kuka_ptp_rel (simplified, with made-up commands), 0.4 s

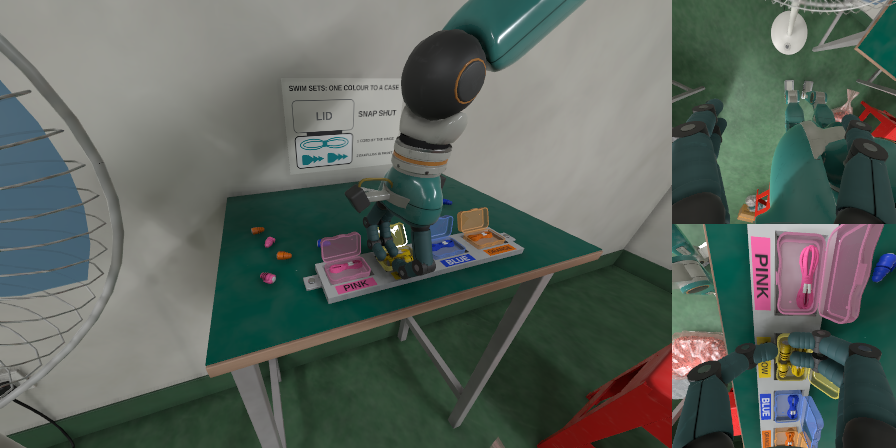R joints 87 89 -110 134 64 -52 92, 309 -317 15, 9 1 -100, 93 -36 8, 10, tips 0 -15 130, 12 12 130, -12 13 131. L joints 152 79 -109 138 -50 76 -15, 259 169 317, 0 0 -100, 0 -100 0, 126, tips 0 75 145, 12 -74 147, -12 -74 147. Torso joints 473. Base. Head -45 31. Camera 171 -64 248, 61 -61 -51, -71 -71 0

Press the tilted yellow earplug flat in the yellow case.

R: PTP_REL {A1 0.48, A2 0.54, A3 0.25, A4 0.51, A5 0.68, A6 -0.47, A7 -0.35}
R: GRIP(10.0)
R: SET_thumb({thumb_x 0.0, thumb_y 1.3, thumb_z -1.0})
